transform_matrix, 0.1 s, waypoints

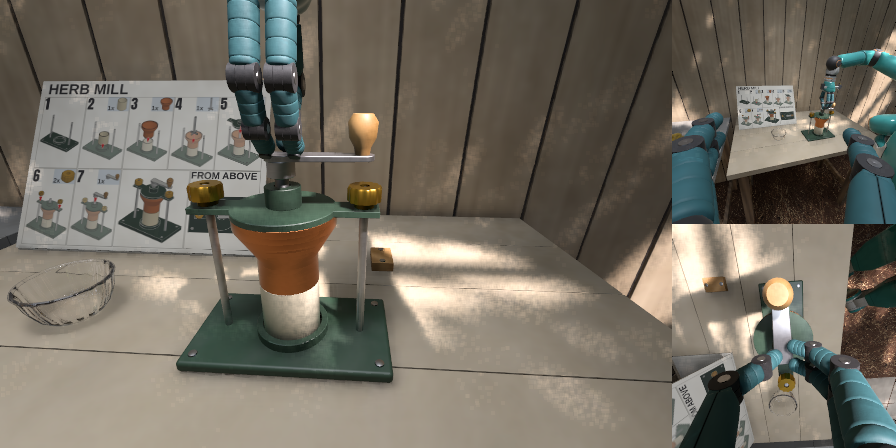R 430 -112 208, 0 1 -100, -86 52 0, 5, tips 0 -10 146, 12 12 147, -12 12 147. L 246 440 375, 68 -72 -11, -73 -69 0, 126, tips 0 75 145, 12 -74 147, -12 -74 147. Base. Head -26 23. Camera 189 -41 234, 83 -41 -39, -44 -90 0
right matrix: -0.518 -0.855 0.002 0.430 -0.855 0.518 0.009 -0.112 -0.009 0.003 -1.000 0.208; gripper: 0.005; thumb: 0.000 -0.010 0.146; index: 0.012 0.012 0.147; middle: -0.012 0.012 0.147
left matrix: 0.070 -0.727 0.683 0.246 -0.079 -0.686 -0.723 0.440 0.994 -0.003 -0.106 0.375; gripper: 0.126; thumb: 0.000 0.075 0.145; index: 0.012 -0.074 0.147; middle: -0.012 -0.074 0.147
base: 0.000 0.000 0.000
head: -0.457 0.398

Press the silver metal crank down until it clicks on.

right matrix: -0.510 -0.860 0.006 0.430 -0.860 0.510 0.001 -0.113 -0.004 -0.004 -1.000 0.199; gripper: 0.000; thumb: 0.000 0.025 0.123; index: 0.012 -0.017 0.131; middle: -0.012 -0.017 0.131
left matrix: 0.071 -0.725 0.685 0.248 -0.084 -0.689 -0.720 0.439 0.994 -0.006 -0.110 0.376
head: -0.455 0.398
